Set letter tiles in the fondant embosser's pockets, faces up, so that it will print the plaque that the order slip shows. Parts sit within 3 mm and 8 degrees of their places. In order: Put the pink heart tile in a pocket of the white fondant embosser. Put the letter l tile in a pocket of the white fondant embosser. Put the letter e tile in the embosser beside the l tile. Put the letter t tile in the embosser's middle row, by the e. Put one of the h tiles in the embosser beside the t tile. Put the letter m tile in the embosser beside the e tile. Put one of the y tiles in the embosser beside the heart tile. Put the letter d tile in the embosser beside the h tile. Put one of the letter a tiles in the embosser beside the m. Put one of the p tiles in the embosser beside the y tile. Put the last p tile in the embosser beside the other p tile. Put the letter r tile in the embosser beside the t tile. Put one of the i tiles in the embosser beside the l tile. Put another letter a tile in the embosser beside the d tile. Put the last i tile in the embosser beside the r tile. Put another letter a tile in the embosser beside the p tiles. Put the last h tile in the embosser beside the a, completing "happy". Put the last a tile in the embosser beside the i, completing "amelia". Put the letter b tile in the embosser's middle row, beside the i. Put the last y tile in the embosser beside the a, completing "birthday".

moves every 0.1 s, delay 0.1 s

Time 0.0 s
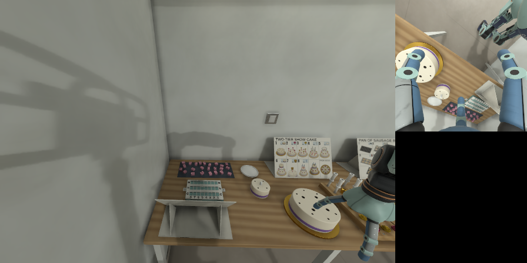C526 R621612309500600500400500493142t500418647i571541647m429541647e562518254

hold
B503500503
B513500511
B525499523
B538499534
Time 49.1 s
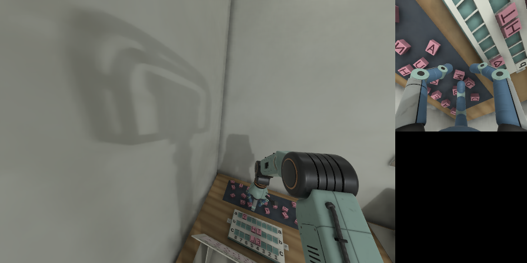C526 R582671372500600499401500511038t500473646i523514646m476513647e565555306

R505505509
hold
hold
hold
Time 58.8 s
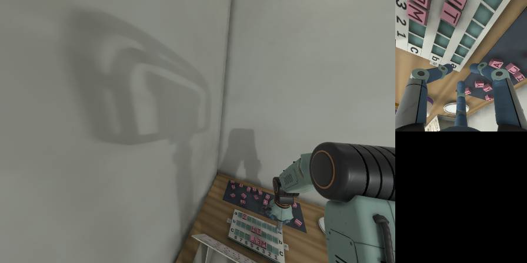C526 R601668346514599501541493591038t500473646i524514647m477514647e569541293

R546504541498468506500
R541509537498470505500
R536512533498474504500
R525511524498482503500
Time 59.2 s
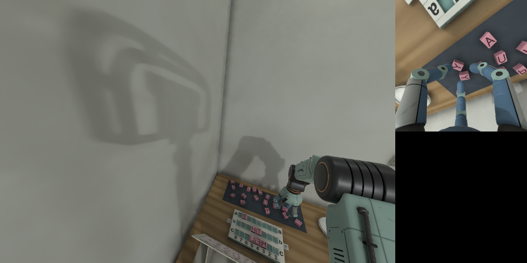C526 R620670363503600502495499600038t500473646i524514647m477514647e583557302

R515509514499489501500
R507505506500495500500
R502501502
hold
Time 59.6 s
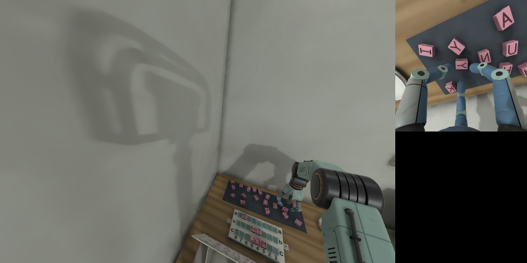C526 R628673370500600499476501597038t500473646i524514647m477514647e589569306

hold
R500504500
R500509500
R500511500
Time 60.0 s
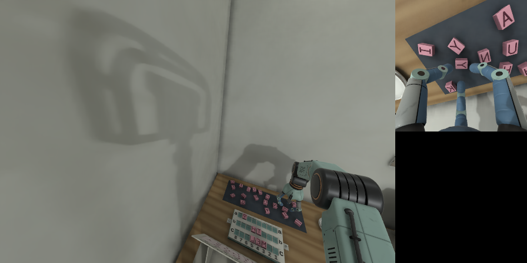C526 R628674370500600500476500597038t500473646i524514647m477514647e589569306

R500510500
R500506500
hold
hold
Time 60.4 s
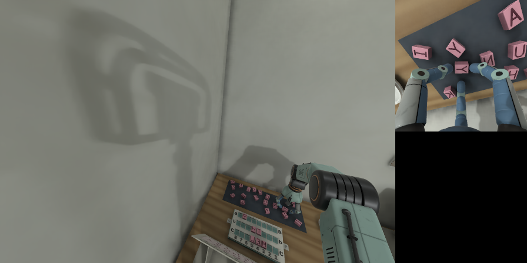C526 R628678370500600500476500597038t500473646i524514647m477514647e589571307

Rt500504501i496497500m504497500
hold
Rt500504500i495497500m504497500
Rt500503499i496498499m504498499
Rt500503498i496498498m504498498
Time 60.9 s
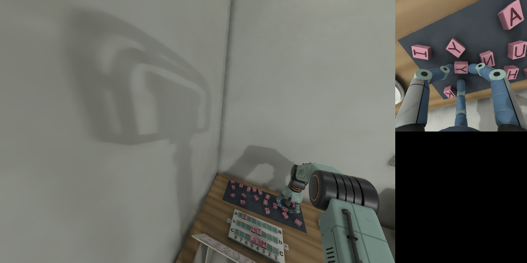C526 R628678370500600500476500597031t500477647i521512647m480511647e589571307

Rt500504499
Rt500503499
Ri498497499
Ri498496499m501500500
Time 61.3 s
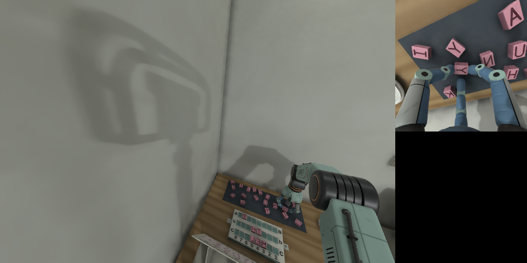C526 R628678370500600500476500597026t500478646i519512646m484509645e589571307

R500497500
R500493500
R500488500
R499484499
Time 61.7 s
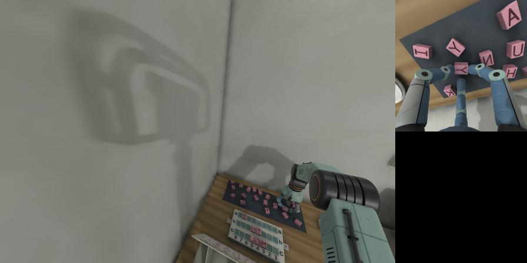C526 R628676370500600500476500597026t500478646i519512646m484509645e589570307

R493482497500504500500
R484482495500510500500
R469486491500520500500
R455491486500529500500
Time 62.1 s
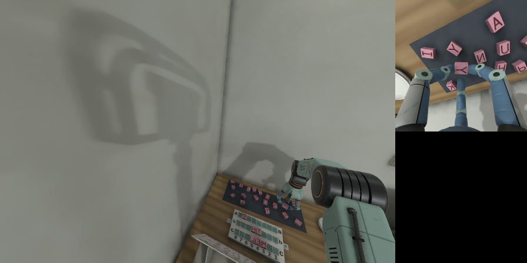C526 R625669369500600500483500599026t500478646i519512646m484509645e586564305

R446496483500534500500
R442499481500536500500
R441500481500537501500
R439502481500538501500
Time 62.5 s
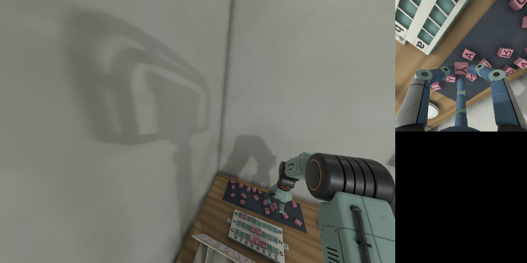C526 R603667363501600500530499595026t500478646i519512646m485509645e575551300

R443505482499536501500
R448509483499533501500
R461509487500524501500
R475506492500515501500
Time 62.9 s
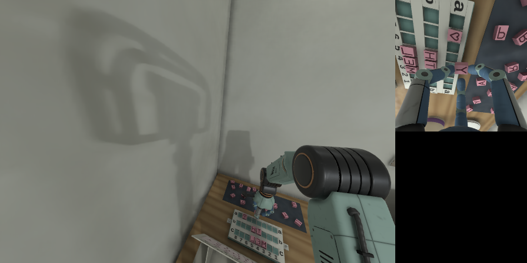C526 R579669355501600500574500567026t500478646i519512646m485509645e563544297

R489503497500507501500
hold
hold
hold
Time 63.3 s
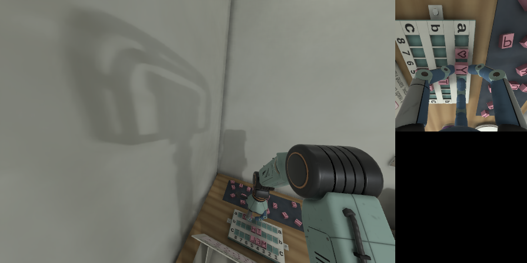C526 R572671353500600500583500556026t500478646i519512646m485509645e560543297

R500503500500499500500
R500505501499498500500
R500506501
R500506501500499500500
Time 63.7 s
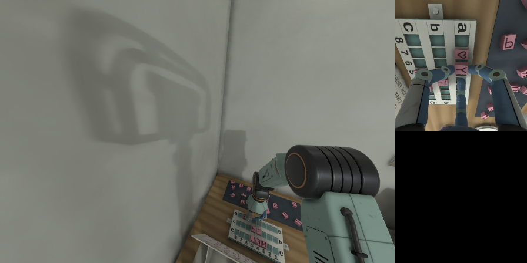C526 R572672353500600499582500557026t500478646i519512646m485509645e560544298

R500506500
R500505500
R500504500
R500503500
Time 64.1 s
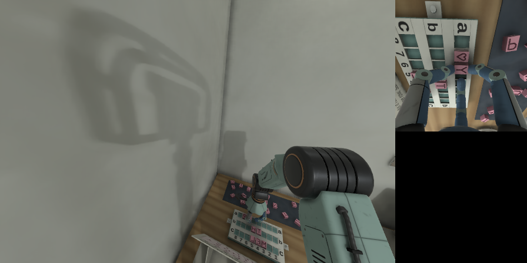C526 R572675353500600500582500558026t500478646i519512646m485509645e560546299

R500502499
hold
hold
hold
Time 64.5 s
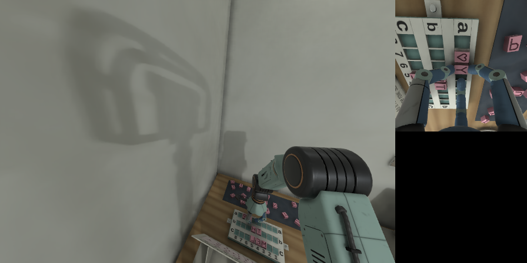C526 R572675353500600500582500558026t500478646i519512646m485509645e561546300

Rt500501499i499498499
Rt500501500i499500500
Rt500498500i502501500m498501500
Rt500496500i504502500m496502500
hold
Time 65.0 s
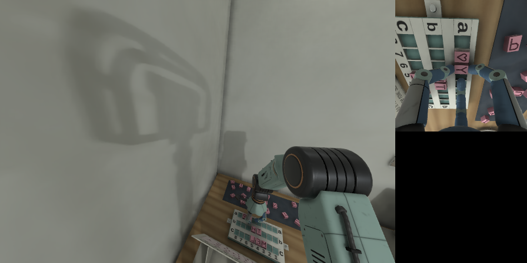C526 R572675353500600500582500558027t500477646i520512646m484509645e561546300

Ri502501500m496502500
Rt500499500m496502501
Rt500499500
hold
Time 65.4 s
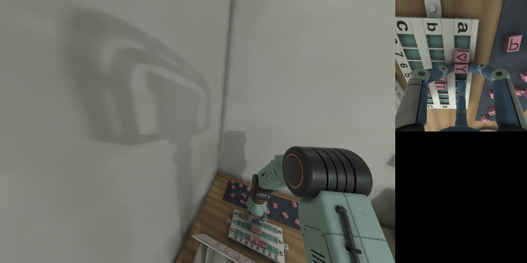C526 R572675353500600500582500558035t500474646i523514646m480512645e561546300

hold
R500498500
R500495500
R500491500i501500500m499501500
R500488500m499501501
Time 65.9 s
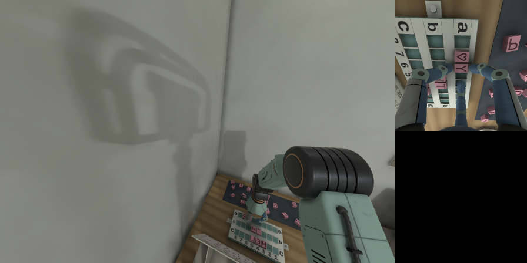C526 R572674353500600500582500558037t500473646i523514646m478513646e560546299

R498487506500503500500m499501501
R494490516500509500500
R488494530500517500500
R482497544500525500500
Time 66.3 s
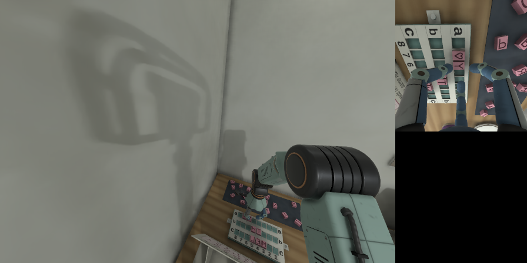C526 R571669356500600500585500553038t500473646i524514646m477514647e560544298

R478500554500530500500
R477505556500531500500
R479510549501527500500
R484513537501521500500
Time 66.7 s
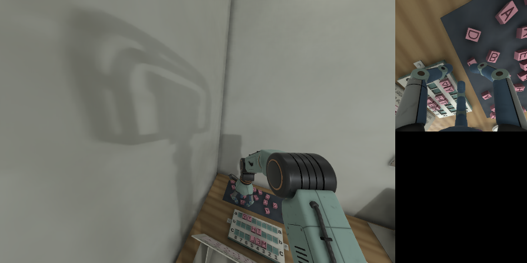C526 R563669377500600499599500514038t500473646i524514646m477514647e556557308

R491511522501513500500
R497506509
hold
R500499500501500500500
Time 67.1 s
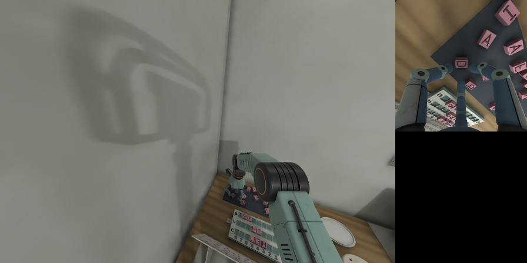C526 R558673388500600499600500493038t500473646i524514646m477514647e554568314

hold
R500500500
R500503500
R500507500
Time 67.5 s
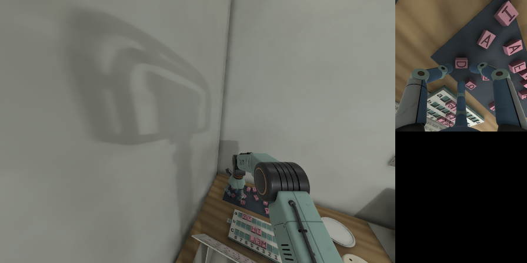C526 R558673388500600500600500493038t500473646i524514646m477514647e554567314

R500510500
R500510500
R500508500
hold
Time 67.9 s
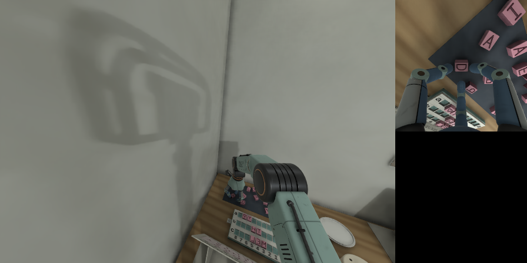C526 R558677388500600500600500493038t500473646i524514646m477514647e554569315

hold
hold
Rt500504500i496498500m504497500
hold
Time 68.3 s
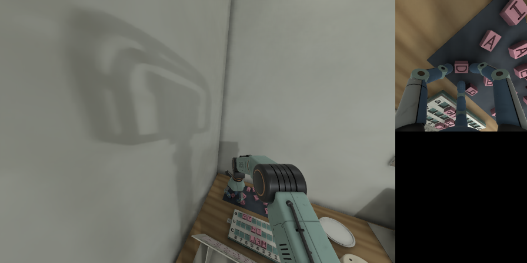C526 R558678388500600500600500493038t500473646i524514646m477514647e554570315

Rt500504500i496498500m504497500
Rt500501500i498499499m503498499
Rt500502500i497498499m504498499
Rt500503499
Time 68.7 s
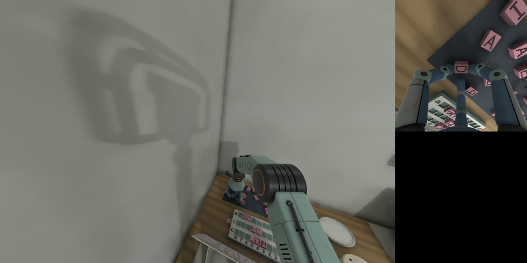C526 R558678388500600500600500493029t500477646i520512646m481511646e554570315

hold
hold
Ri497497499
hold
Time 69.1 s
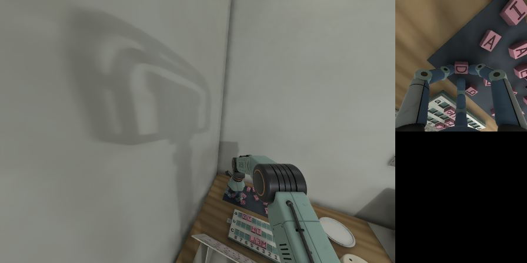C526 R558678388500600500600500493026t500478646i519512646m484509646e554570315

R500499500
R500495500
R500490500
R500486500
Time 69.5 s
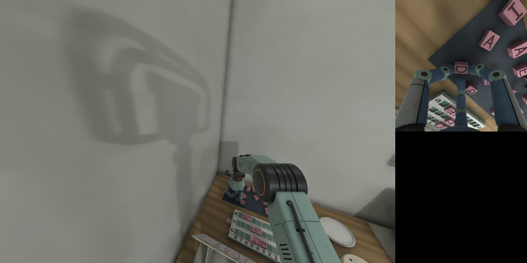C526 R558676388500600500600500493026t500478646i519512646m484509646e554569315

R501483500500499500500
R501481499500496500500
R502484497500491500500
R502489495500486500500
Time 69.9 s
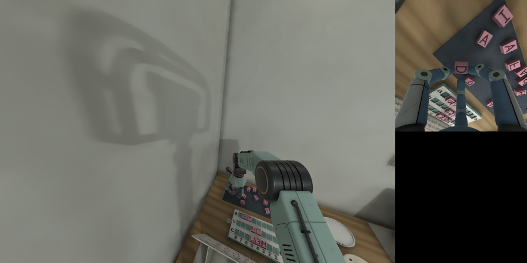C526 R558669388500600500600500498026t500478646i519512646m484509646e554565313

R503494492499480500500
R504498490499473500500
R505500488500466500500
R506500486500460500500
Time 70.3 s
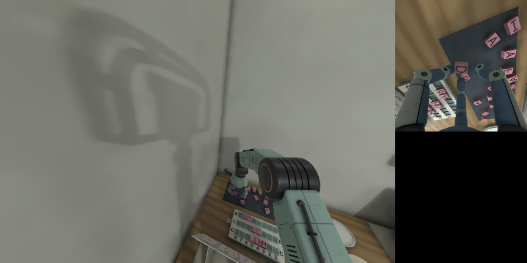C526 R560667384500600500595500531026t500478646i519512646m484509646e554561311

R506499485500455500500i499497499
R506500484500451500500
R504500484500451500500
R503500484499450500500
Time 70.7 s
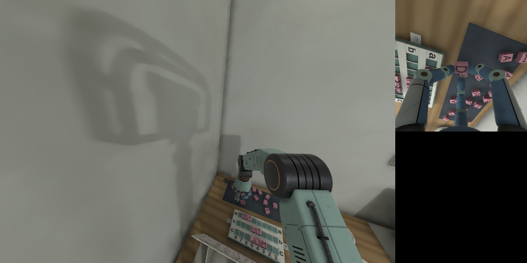C526 R562667378500600500554500584026t500478646i519512646m484509646e556556307

R502500484499450500500
R501500483500449500500
R501499482500449500500
R500500482499450500500
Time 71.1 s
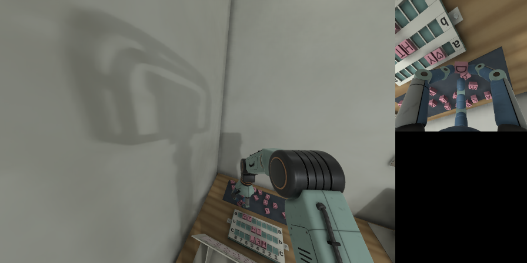C526 R563667370500600501482499598026t500478646i519512646m484509646e556551304

R499500482499449500500
R499500481500449500500
R499499479500450500500
R498500477500450500500
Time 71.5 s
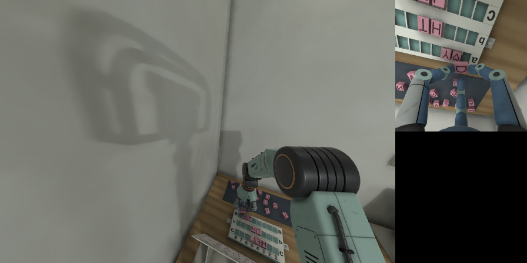C526 R563667362500600500419500559026t500478646i519512646m484509646e556546300

R498500478500451500500
R499500479499453500500
R500500480499457499500
R500501482500463500500
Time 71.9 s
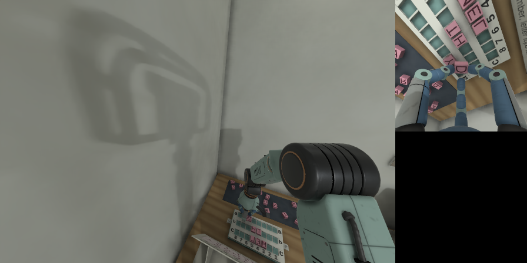C526 R562667353500600500400500492026t500478646i519512646m484509646e555541295

R500504484500470500500
R500508487500475500500
R500509491500482500500
R500507495500489500500
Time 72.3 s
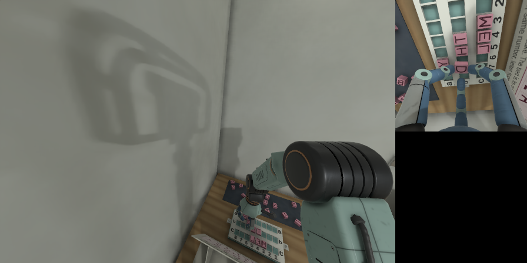C526 R562669346500600500413500451026t500478646i519512646m484509646e555539293

R500504497500494500500
hold
hold
hold
R500503500500499500500
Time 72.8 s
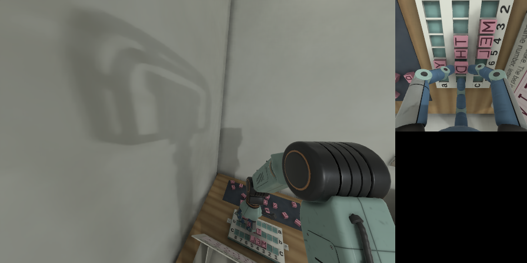C526 R562671345500600500417500444026t500478646i519512646m484509646e555539293

R500506501500498500500
R500507501
R499507500
R499506500
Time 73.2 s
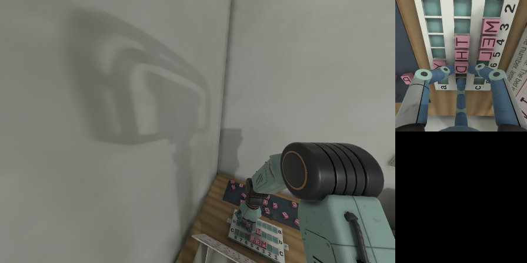C526 R562673346500600500418500443026t500478646i519512646m484509646e555541295

R500505500
R500504500
R500504500
hold
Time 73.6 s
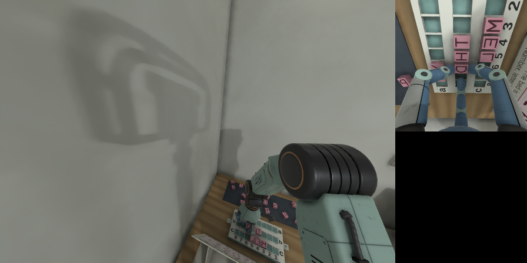C526 R562675346500600500418500443026t500478646i519512646m484509646e555542296

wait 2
Rt500501500i499499500
Rt500499500i501501500m499501500
Rt500496500i503502500m497502500
Rt500496500i504502500m496502500
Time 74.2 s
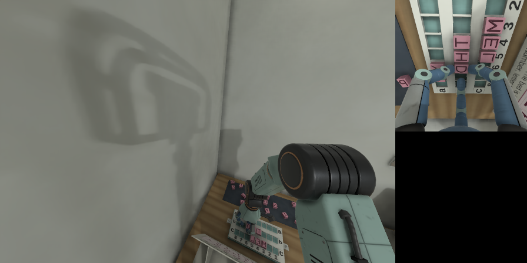C526 R562675346500600500418500443027t500477646i520512646m484510646e555542296

hold
Rt500498500
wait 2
R500500500i502501500
R500499499
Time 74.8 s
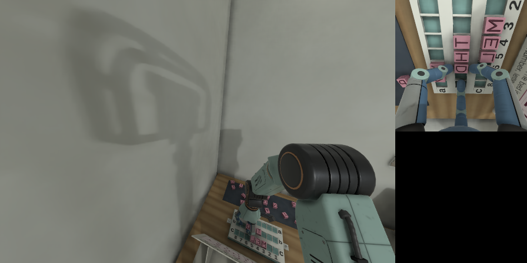C526 R562675346500600500418500443034t500474646i523513646m480511646e555542296

R500496499
R500494500i499499500m497502500
R500490500i499499501m497502501
R502487502500499500500m497502501
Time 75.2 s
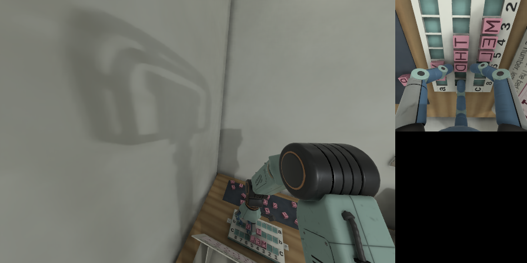C526 R561674345500600500418500443036t500473646i524514646m479512646e555541295

R511488507500497500500
R522491514500495500500
R537494524500492500500t500499501
R550498532500489500500
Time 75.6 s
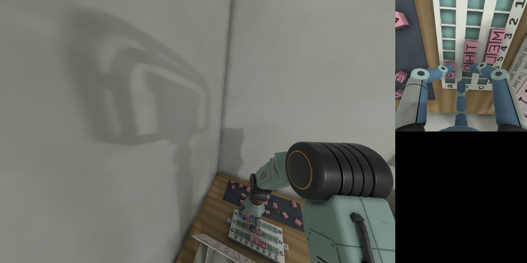C526 R568669350500600500421500438037t500473646i523513647m477513647e557540294

R555503535500487500500
R552508533500488499500
R542511526500491499500
R530513518501493499500
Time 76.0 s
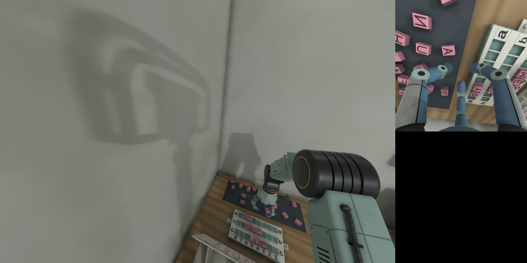C526 R591671364499600499433499426038t500472647i523513647m477513647e568550301

R515508509
R504503503
R499500501500500500500
R499500500
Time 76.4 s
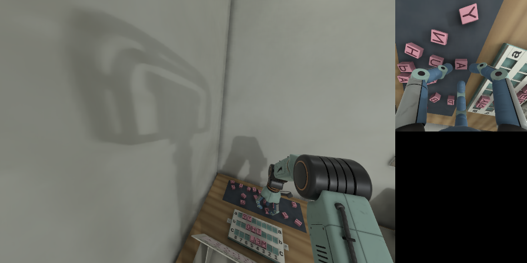C526 R596673367500600500437500423038t500472647i523513647m477513647e573556305

hold
hold
hold
R500505500
R500509500
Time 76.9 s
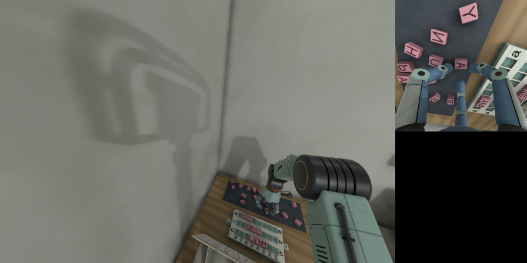C526 R596673367500600500437500423038t500472647i523513647m477513647e573556305

R500511500
R499510500
R499506500
R500502500
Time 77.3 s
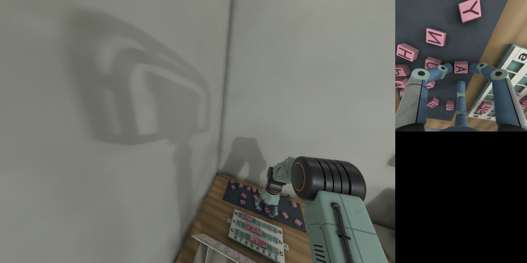C526 R596678367500600500437500423038t500472647i523513647m477513647e573558306

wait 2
Rt500506500i495497500m504497500
hold
Rt500502499i498499499m502499499
Rt500503498i496497498m504498498
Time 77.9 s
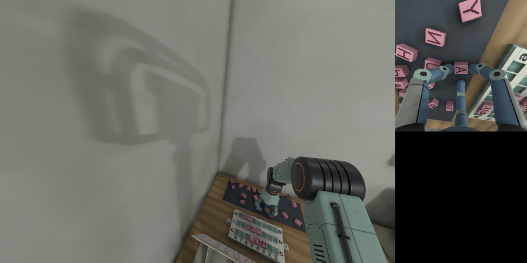C526 R596678367500600500437500423031t500476647i520512647m479512647e573559306

Rt500503499
hold
Rm502499500
Rt500503499
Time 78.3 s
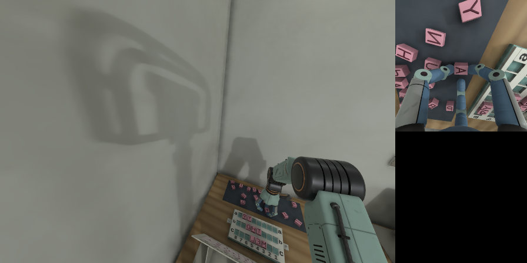C526 R596678367500600500437500423027t500477646i519511646m483510645e573559306

hold
R500497500
R500493500
R500487500
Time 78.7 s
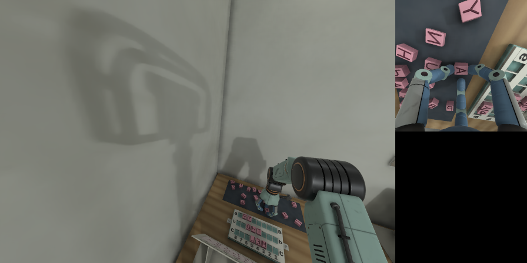C526 R596678367500600500437500423026t500478646i519512646m484509645e573558306

R500484499
R500482499500503500500
R499482498500506500500
R498486496500512500500
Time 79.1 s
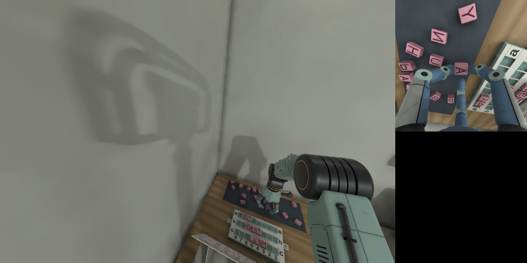C526 R596671367500600500435500424026t500478646i519512646m484509645e572555304

R497491494500518500500
R496496492500525500500
R496498490500532500500
R496500486499539500500
